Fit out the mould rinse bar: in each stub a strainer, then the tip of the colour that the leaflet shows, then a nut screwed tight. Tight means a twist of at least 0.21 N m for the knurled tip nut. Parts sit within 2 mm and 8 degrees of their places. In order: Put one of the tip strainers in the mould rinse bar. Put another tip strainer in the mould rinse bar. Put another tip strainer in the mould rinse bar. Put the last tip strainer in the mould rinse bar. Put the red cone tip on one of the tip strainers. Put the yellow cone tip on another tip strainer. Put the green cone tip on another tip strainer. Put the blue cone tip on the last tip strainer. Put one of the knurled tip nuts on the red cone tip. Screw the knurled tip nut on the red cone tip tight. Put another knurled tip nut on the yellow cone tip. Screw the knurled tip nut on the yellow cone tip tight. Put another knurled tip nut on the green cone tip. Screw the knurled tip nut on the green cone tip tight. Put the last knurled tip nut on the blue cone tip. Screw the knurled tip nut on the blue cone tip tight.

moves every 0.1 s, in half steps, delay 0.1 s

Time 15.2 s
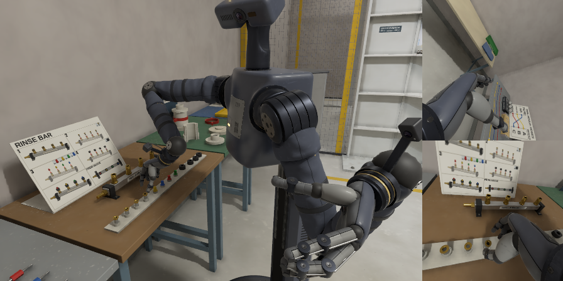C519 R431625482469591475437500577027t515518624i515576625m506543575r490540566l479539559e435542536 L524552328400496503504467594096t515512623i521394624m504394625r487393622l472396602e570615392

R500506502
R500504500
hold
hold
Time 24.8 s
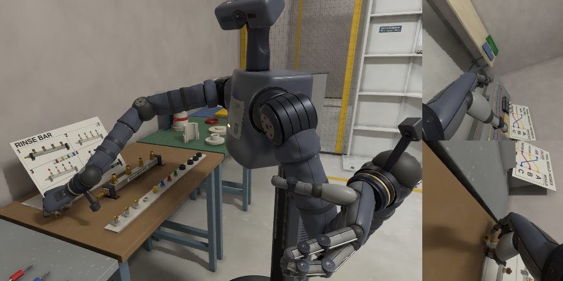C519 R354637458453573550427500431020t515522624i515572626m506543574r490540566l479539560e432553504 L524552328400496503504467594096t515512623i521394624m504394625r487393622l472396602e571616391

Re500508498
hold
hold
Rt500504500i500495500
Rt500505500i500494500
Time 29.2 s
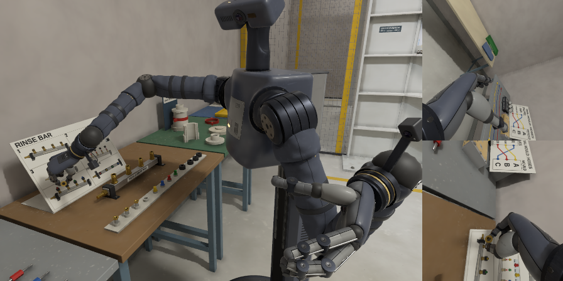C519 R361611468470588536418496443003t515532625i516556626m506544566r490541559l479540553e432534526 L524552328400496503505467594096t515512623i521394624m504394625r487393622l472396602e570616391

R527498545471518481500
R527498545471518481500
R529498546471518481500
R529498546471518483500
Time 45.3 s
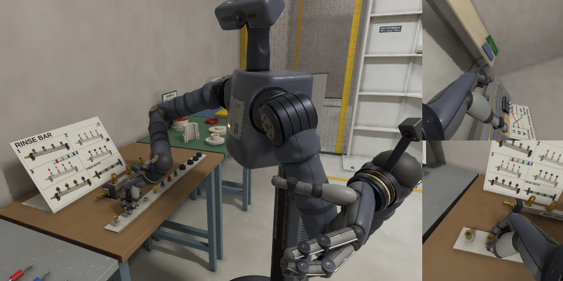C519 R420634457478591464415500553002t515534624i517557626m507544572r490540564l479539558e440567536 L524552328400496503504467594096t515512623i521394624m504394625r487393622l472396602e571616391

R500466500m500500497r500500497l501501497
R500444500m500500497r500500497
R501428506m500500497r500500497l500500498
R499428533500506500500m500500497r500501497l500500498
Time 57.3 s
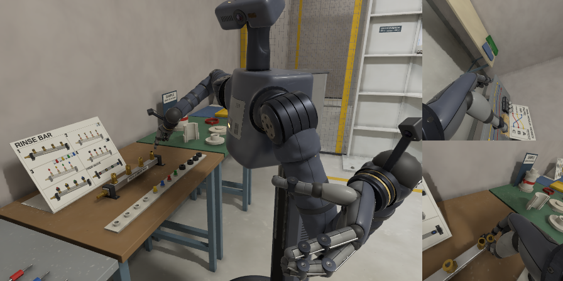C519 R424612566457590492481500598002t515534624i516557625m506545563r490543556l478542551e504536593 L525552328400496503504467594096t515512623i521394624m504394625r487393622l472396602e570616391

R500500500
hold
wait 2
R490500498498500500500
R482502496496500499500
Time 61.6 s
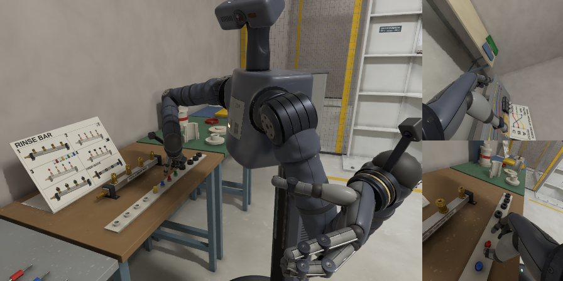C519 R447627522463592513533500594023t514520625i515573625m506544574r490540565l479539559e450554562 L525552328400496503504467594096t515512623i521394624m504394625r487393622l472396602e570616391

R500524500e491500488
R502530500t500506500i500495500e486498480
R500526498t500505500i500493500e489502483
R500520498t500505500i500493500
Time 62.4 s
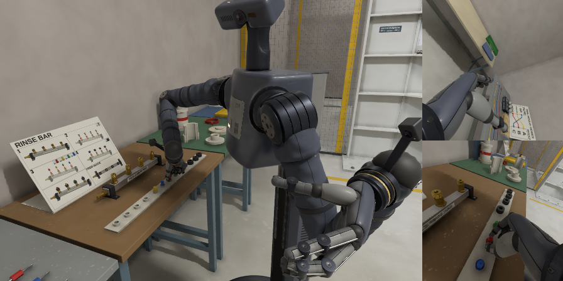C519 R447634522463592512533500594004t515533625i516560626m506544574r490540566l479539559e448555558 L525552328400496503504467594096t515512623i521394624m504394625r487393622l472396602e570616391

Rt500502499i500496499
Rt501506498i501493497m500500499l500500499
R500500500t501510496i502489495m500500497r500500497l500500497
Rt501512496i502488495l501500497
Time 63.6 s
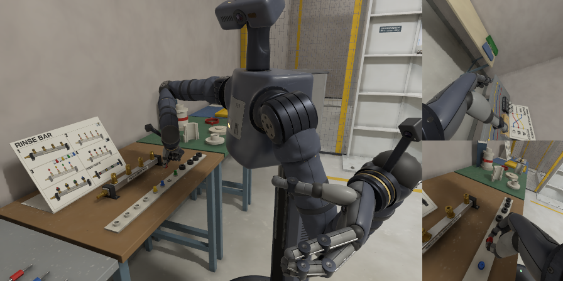C519 R443617521463592511529501596001t515534624i517557625m507544566r491540558l479540553e448545561 L525552328400496503504467594096t515512623i521394624m504394625r487393622l472396602e570616391

R441480480500466500500
R438488482500462500500m500501498r500501499l500501499
R433490481500462500500
R427492477500462502500
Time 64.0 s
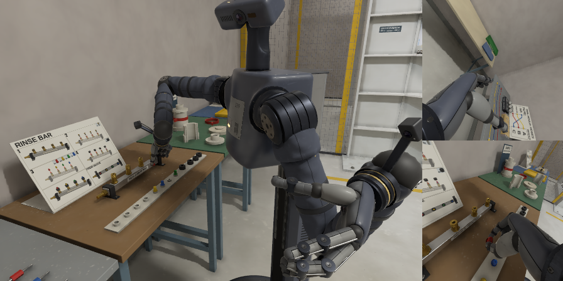C519 R430613516462592502505500600002t515534624i517557625m507545563r490541557l478541551e447539560 L525552328400496503504467594096t515512623i521394624m504394625r487393622l472396602e570616391

R426492475500462502500r500502499
R428494475500462500500
R427496477500462500500
R425498477500472502500
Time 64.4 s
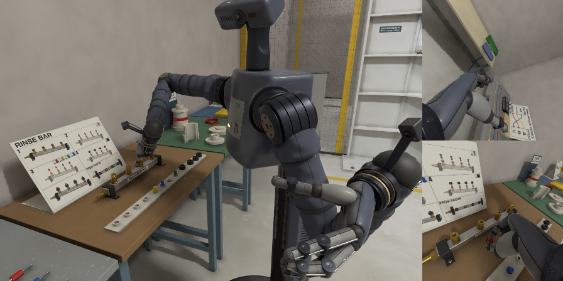C519 R415612511463593491477500597002t515534624i517557625m507545562r490543556l478542551e447536560 L524552328400496503504467594096t515512623i521394624m504394625r487393622l472396602e570616391

R426500475500482502500
R437502478
R455504483500496500500
R476502490
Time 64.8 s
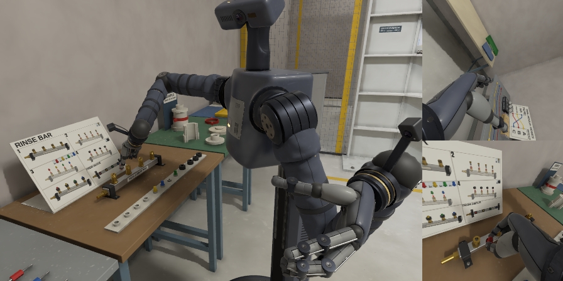C519 R400612506464592487466500594002t515534624i517557625m507545562r490543556l478542551e445535558 L524552328400496503504466594096t515512623i521394624m504394625r487393622l472396602e570616391

R491500496
hold
Rt502512496
hold
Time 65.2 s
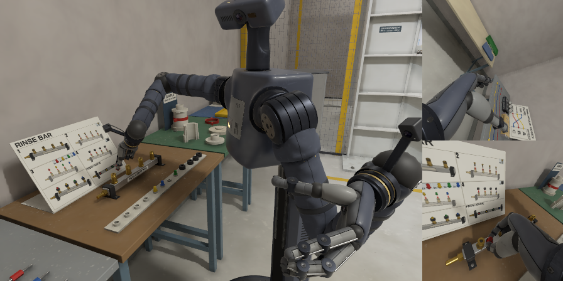C519 R398612505464592487465500594002t515534624i517557625m507545562r490543556l478542551e444535556 L525552328400496503504467594096t515512623i521394624m504394625r487393622l472396602e570616391

hold
hold
R490500498498500500500
R483500494498500498500
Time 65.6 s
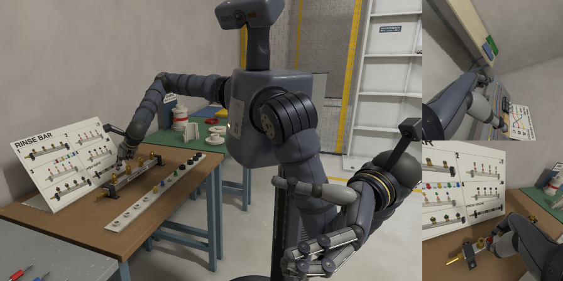C519 R398612505464592487465500594002t515534624i517557625m507545562r490543556l478542551e444535556 L525552328400496503504467594096t515512623i521394624m504394625r487393622l472396602e570616391

R477504491499500496500
R479506491
R485508494498500498500
R492510498
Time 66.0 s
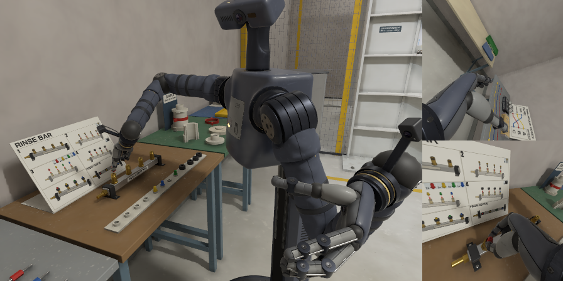C519 R394613503466593486466501594002t515534624i517557625m507545562r490543556l478542551e443535554 L524552328400496503504467594096t515512623i521394624m504394625r487393622l472396602e570616391

R498510500
R500510500
R500510500
R500510500
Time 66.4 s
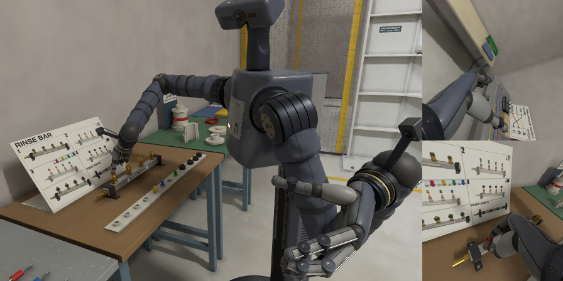C519 R393615503466593485466502594002t515534624i517557625m507545562r490543556l478542551e442536553 L525552328400496503504467594096t515512623i521394624m504394625r487393622l472396602e570616391

R500506500
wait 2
Rt501506498i501494498
R500498500t500499500i500499500
R500496500t500499500i500501500
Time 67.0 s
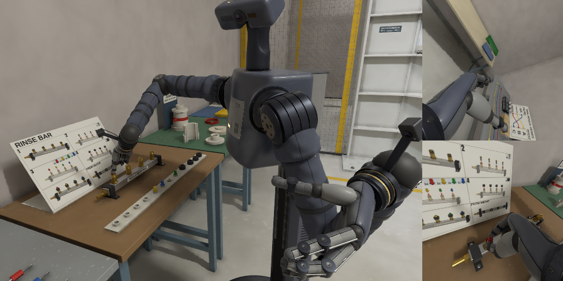C519 R393616503466593485466502594003t516534624i517557626m507545562r490543556l478542551e442537553 L524552328400496503504467594096t515512623i521394624m504394625r487393622l472396602e570616391

R500494500t500498500i500503500
R502478500t500497500i499504500
R506462499t500492500i499509500m500500502r500499502l500499501
R536456496500502502500t500489500i499513500m500497504r500497503l500500503
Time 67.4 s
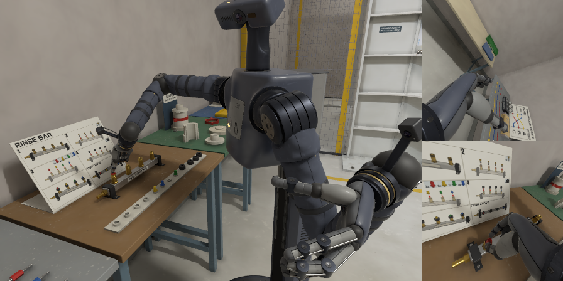C519 R393613503466593485466502594008t515530624i516561626m507545562r490543556l478542551e443536553 L524552328400496503504467594096t515512623i521394624m504394625r487393622l472396602e570616391

R570466491m500499505r500499505l500499503
R595492487502504502500m500499507r500499503l501498506
R606520485502504502500m500500506r500500502e491514486
R608540486502504502500m500500505r500500502l500500503
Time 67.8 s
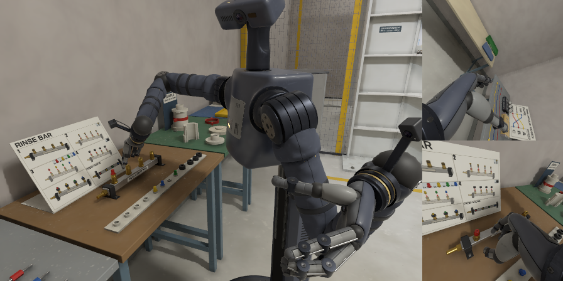C519 R409608501464592486468501595022t515521624i515573626m507543570r490541561l478539557e444534556 L525552328400496503505467594096t515512623i521394624m504394625r487393622l472396602e570616391

R604550487502504502500m500500503r500500502l500500502
R595558487502504502500r500500502
R583562488r500500502
R559554491r500500502
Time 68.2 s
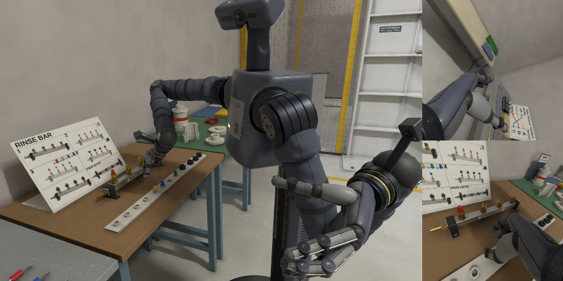C519 R430619498462592488470500595023t515520624i515573626m507543574r490541563l478539559e440542549 L525552328400496503504467594096t515512623i521394624m504394625r487393622l472396602e570616391

R538540496r500500502
R519522498
R508512500r500499501
hold
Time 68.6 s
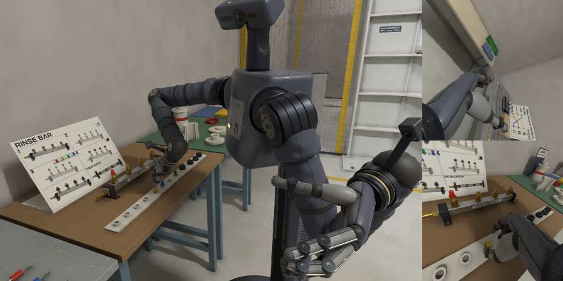C519 R437627497462592488470500595023t515520624i515573626m507543574r490541565l478539559e439551544 L524552328400496503504467594096t515512623i521394624m504394625r487393622l472396602e570616391

hold
hold
R500510498t500504501i500494500
R502522498
R502530498t500505500i500494500
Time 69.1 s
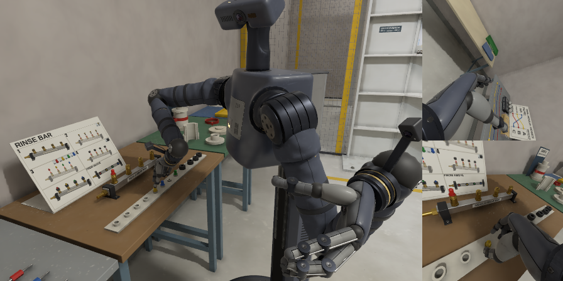C519 R437628497462592488470500595020t515522625i515570626m507543574r490540566l478539559e439551544 L525552328400496503504467594096t515512623i521394624m504394625r487393622l472396602e570616391

R502528500t500506500i500494500
R500520500t500506500i500494500
R500512500t500505500i500494500
Rt500505500i501493500
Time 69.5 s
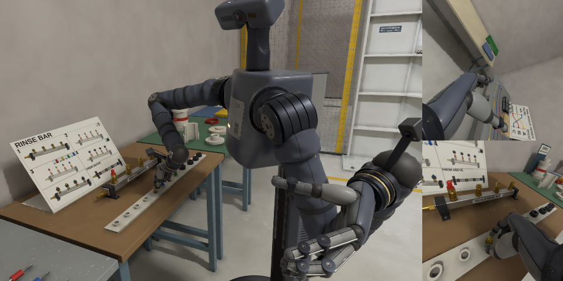C519 R437633497462592488470500595009t515529625i516563626m507543574r490540566l478539559e439555542 L524552328400496503504467594096t515512623i521394624m504394625r487393622l472396602e570616391

Rt500506500i501493500
R500500500t500505500i501493500
Rt500502499i500497499
Rt500505498i501492497
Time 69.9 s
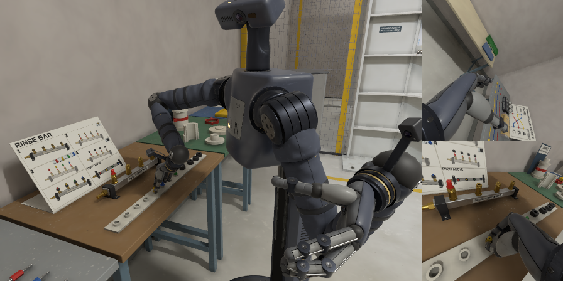C519 R437634497462592488470500595002t515533625i516558627m507543574r490540566l478539559e439555542 L525552328400496503504467594096t515512623i521394624m504394625r487393622l472396602e570616391

Rt501510496i502488495m500500497r500500497l501500497
Rt501513496i502487495
R500496500m500500497r500500497
R502484500m500500497r500500497l501500498
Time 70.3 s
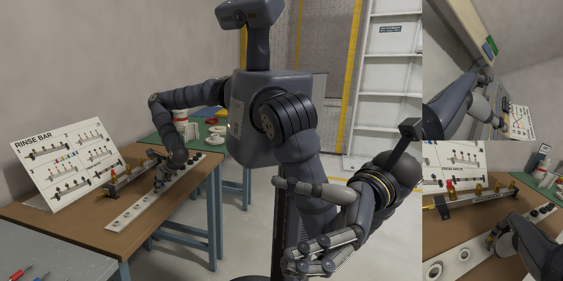C519 R437634497462592488470500595001t515533624i516556626m507543571r490540563l479539557e439555542 L524552328400496503504467594096t515512623i521394624m504394625r487393622l472396602e570616391

R502466500m500500497r500500497l501500498
R500442500m500500497r500500497l500500498e497462512
R496422501m500500497r500500497l500500498
R485412513
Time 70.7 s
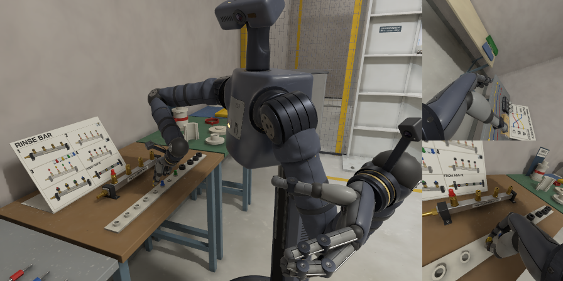C519 R437625497462592488470500595001t515533624i516556626m507543568r491540560l479539554e438551543 L524552328400496503504467594096t515512623i521394624m504394625r487393622l472396602e570616391

R471416528m500500497r500501498l500501498
R450436548
R432460564
R424482573m500501498r499501499l500501499
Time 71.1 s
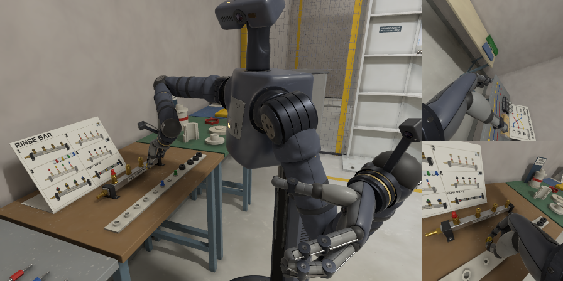C519 R429609504462592488470500595001t515533624i516556626m507543564r491540558l479540552e443538555 L525552327400496503505467594096t515512623i521394624m504394625r487393622l472396602e570616391

R422494572
R427508569
R432516563r500502499l500501499
R450520548
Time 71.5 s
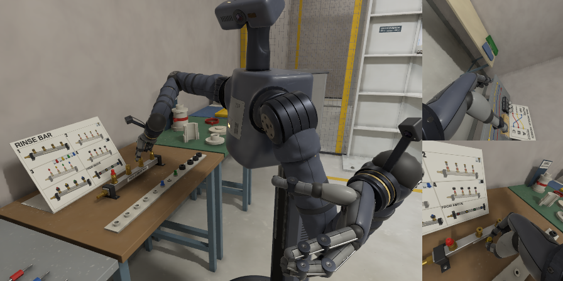C519 R413609520462592488470500595002t515533624i516556626m507545563r490541557l478541551e456535570 L525552328400496503505467594096t515512623i521394624m504394625r487393622l472396602e570616391

R468518532
R484512515
R493506505
hold
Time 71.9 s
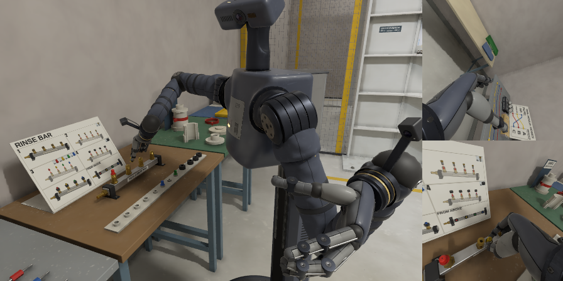C519 R407612525462592488470500595002t515533624i516556626m507545563r490543556l478542551e460536574 L524552328400496503504467594096t515512623i521394624m504394625r487393622l472396602e570616391

R500500500
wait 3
R492500498496500501500
R484502496492500500500
R480504497491500502500e498492498
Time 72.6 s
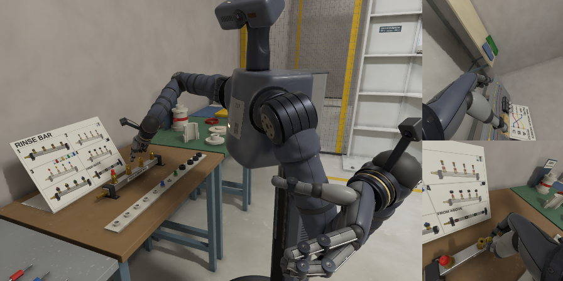C519 R406612525462591487470501595002t515533624i516556626m507545563r490543556l478542551e460536574 L524552328400496503504467594096t515512623i521394624m504394625r487393622l472396602e570616391

R480506497491500502500e497496495
R486506497
R494510499
R498512500498500500500
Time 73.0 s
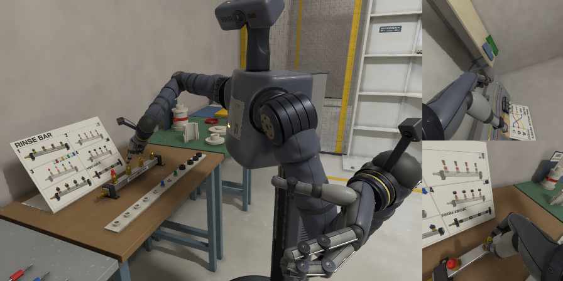C519 R402613525461590482470506595002t515533624i516556626m507545563r490543556l478542551e460536574 L524552328400496503504466594096t515512623i521394624m504394625r487393622l472396602e571616391

R500512500
R500510500
R500510500
hold
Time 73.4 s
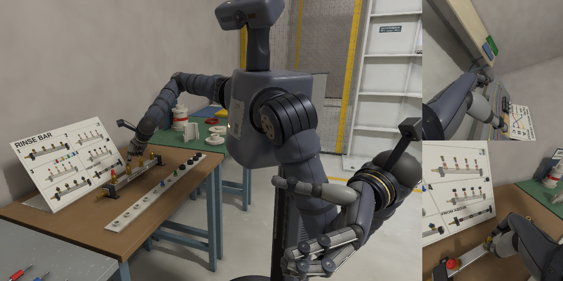C519 R402616524461590481470507595002t515533624i516556626m507545563r490543556l478542551e459537573 L524552328400496503504467594096t515512623i521394624m504394625r487393622l472396602e571616391

hold
hold
Rt501506498i501494498
R500498500t501500500i500499500
R500496500t500498500i500501500
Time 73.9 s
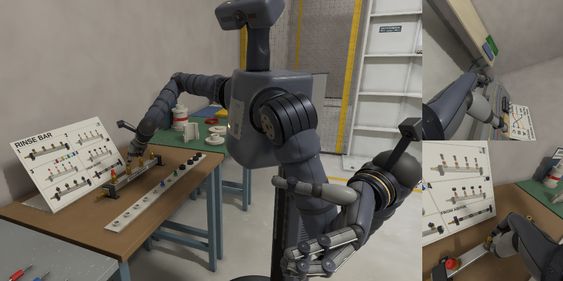C519 R402616524461590481470507595002t515533624i516556626m507545563r490543556l478542551e459537573 L525552328400496503504467594096t515512623i521394624m504394625r487393622l472396602e571616391

R500494500t500497500i500503500
R500480500t500497500i500504500
R504464499500502500500t500493500i499510500m500500502r500499502l500499501
R520454503500506500500t500489500i499514500m500497504r500497503l501497503
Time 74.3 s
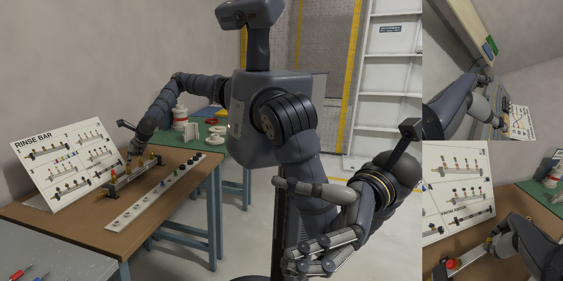C519 R402614524461590481470507595007t515530624i516559626m507545563r490543556l478542551e460536574 L524552328400496503504467594096t515512623i521394624m504394625r487393622l472396602e571616391

R537458507502514500500t500492500m500499507r500498506l500499504
R545474508502524498500t500496500m499500506r500499504l500499503
R545492508502534498500m499501506l501499505
R548506507503538497500m500500504r500500502
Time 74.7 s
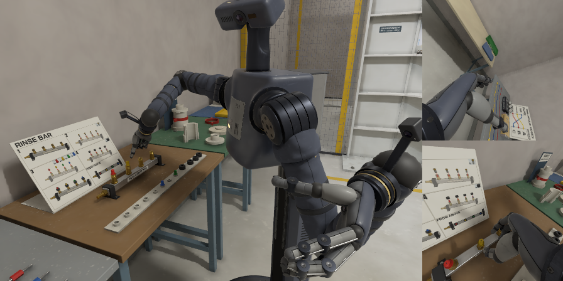C519 R409606526460590486480506598023t515520624i515573626m507543569r490540561l478540554e462535576 L525552328400496503505467594096t515512623i521394624m504394625r487393622l472396602e571616391

R554514508503538497500r500500502l501500504
R559516509503538497500m500501502r500500502l500500502e481504483
R563516510502538498500r500500502e483506484
R561518510502538498500r500500502e486512489
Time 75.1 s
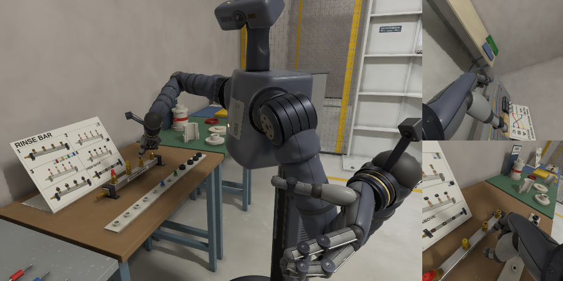C519 R420608528459591499508504600023t515520624i515574626m506543574r490540564l479539559e458536573 L524552328400496503504467594096t515512623i521394624m504394625r487393622l472396602e571616391

R559520509503538497500e487514487
R557520509503538497500
R555520511503538497500
R551522510501538496500
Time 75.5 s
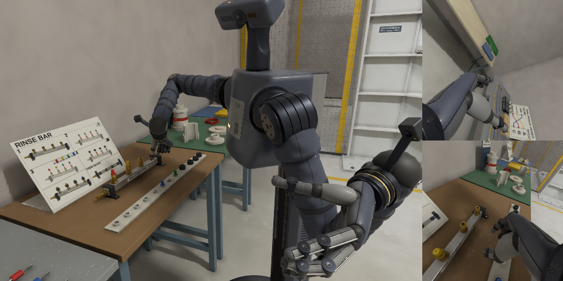C519 R433612531462592512535502594024t515520624i515574626m506544574r490540566l479539560e455538570 L524552328400496503504467594096t515512623i521394624m504394625r487393622l472396602e570616391

R549528509501536496500
R557540511500524498500
R563550512500512498500
R551546510
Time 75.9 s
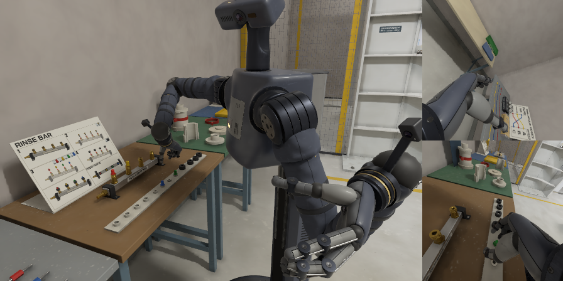C519 R445619533468592521556501583024t515520624i515574626m506544574r490540566l479539560e455543570 L524552328400496503504467594096t515512623i521394624m504394625r487393622l472396602e570616391

R533536508
R516520504
R506510499
hold
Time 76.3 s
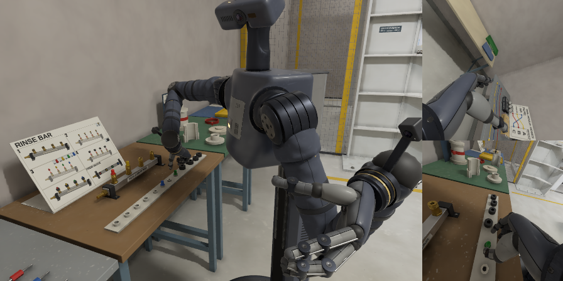C519 R453626535469592522558500582024t515520624i515574626m506544574r490540566l479539560e456547570 L525552328400496503504467594096t515512623i521394624m504394625r487393622l472396602e570616391

R500500500
hold
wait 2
R500512500t500505500i500493500
R502522500
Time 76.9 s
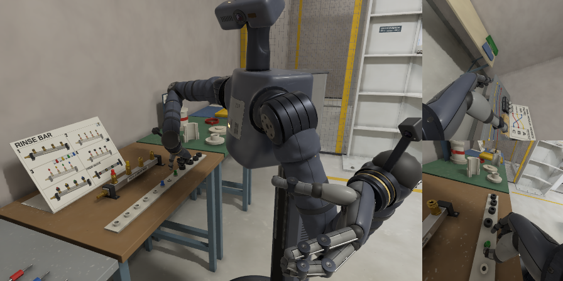C519 R453627535469592522558500582024t515520624i515574626m506544574r490540566l479539560e456547570 L524552328400496503504467594096t515512623i521394624m504394625r487393622l472396602e570616391

R502528502t500505500i500493499e492508490
R500528500t500504500i500492499e490506490
R498520500t500504500i500494500
R500512500t500504500
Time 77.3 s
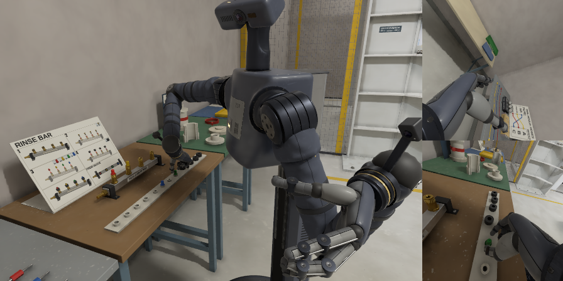C519 R453632535469592522558500582013t515526624i515565625m506544574r490540566l479539560e454549568 L525552328400496503504467594096t515512623i521394624m504394625r487393622l472396602e570616391

Rt500505500i501495500
Rt500505500i501494500
R500500500t500505500i501494500
Rt500505500i501494500
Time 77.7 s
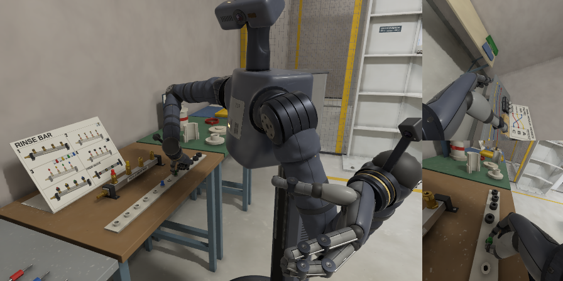C519 R453634535469592522558500582005t515531625i516558626m506544574r490540566l479539560e454550567 L525552328400496503504467594096t515512623i521394624m504394625r487393622l472396602e570616391

Rt500504498i500496498m500500499
Rt500508497i501491496m500500497r500500498l500501498
Rt501512496i502488495r500500497l501500497
R500498500i502489496m500500497r500500497l501500497
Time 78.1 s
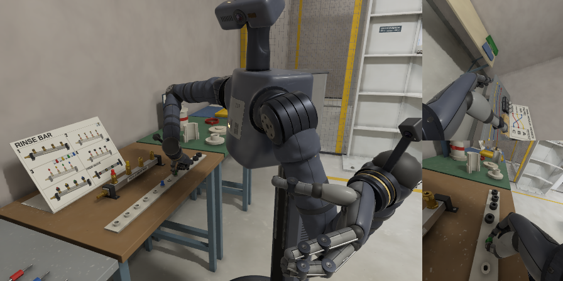C519 R453634535469592522558500582003t515532624i516556626m506544573r490540565l479539559e454550567 L525552328400496503504467594096t515512623i521394624m504394625r487393622l472396602e570616391

R500484500i502489496m500500497r500500497l501500497
R500466500m500500497r500500497
R500442500m500500497r500500497l500500498
R498424500m500500497r500500497l500500498
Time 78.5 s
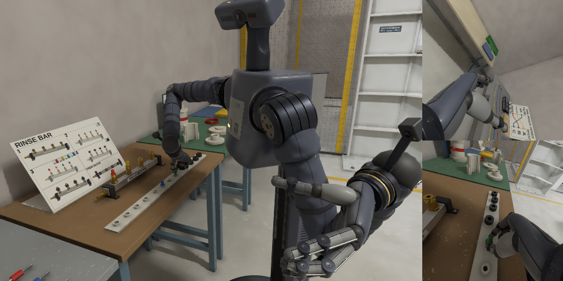C519 R453630535469592522558500582002t515533624i516556625m506544569r490540561l479539555e455548568 L524552328400496503504467594096t515512623i521394624m504394625r487393622l472396602e570616391

R487416503500498500500
R473420508502494500500m500500497r500501498l500501498
R465442510502482500500
R460466511500472500500m500500497
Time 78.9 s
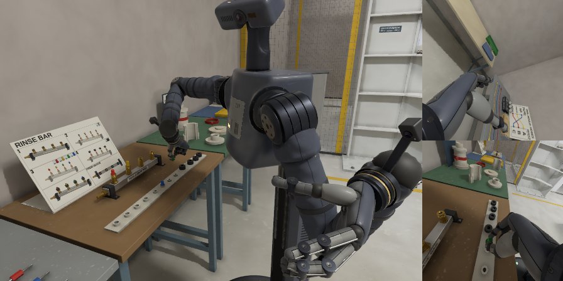C519 R450614536468592521556500583002t515533624i516556625m506544566r491540558l479540553e460542574 L525552328400496503504467594096t515512623i521394624m504394625r487393622l472396602e570616391

R456480513500466500500m500501498r499501499l500501499
R451486516502464500500
R447490517502462500500
R445494516500462500500r500501499l500501499
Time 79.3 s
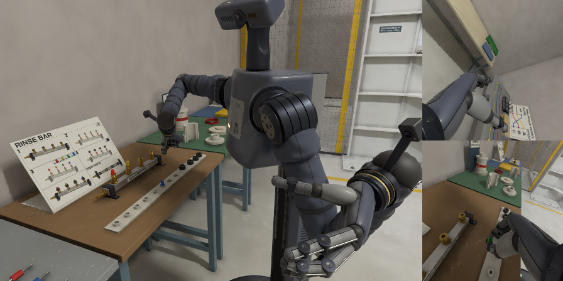C519 R441608538464593513536500593003t515533624i516556625m506545563r490541557l478541552e465539578 L525552328400496503505467594096t515512623i521394624m504394625r487393622l472396602e570616391

R445498516500464502500
R447502517500466502500
R439510517500474502500
R430518517500486500500e498496498
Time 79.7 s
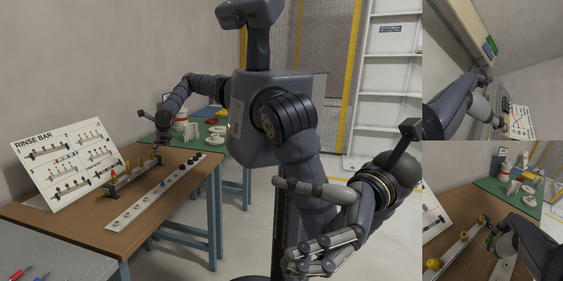C519 R429608541462592503510500600003t515533624i516556625m506545563r490542556l478542551e472539583 L525552328400496503505467594096t515512623i521394624m504394625r487393622l472396602e570616391

R441520515500494500500e486494491
R459516509e486494491 Le500502498
R481510504
R493504503
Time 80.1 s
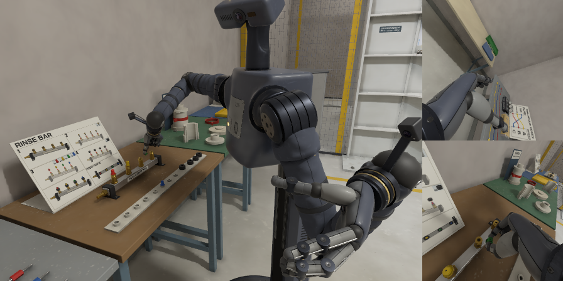C519 R417612544462593501503500600003t515533624i516556625m506545563r490542556l478542551e470538582 L524552328400496503504467594096t515512623i521394624m504394625r487393622l472396602e570616391

hold
hold
R498500500
hold
